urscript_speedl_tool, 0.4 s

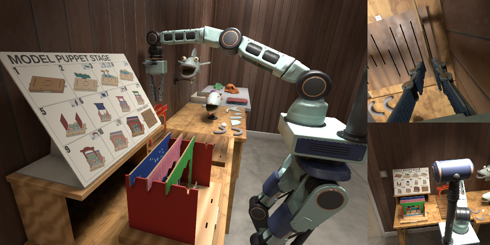R -130 217 1007, 2 100 0, -96 2 27, 20. Base. Camera 448, 1 33 94, 100 -3 0

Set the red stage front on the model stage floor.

speedl(in_tool([-0.004, 0.003, 0.089, 0.00, 0.00, 0.00]), a=5)
rq_move(218)
set_base([0.000, 0.000, 0.000])
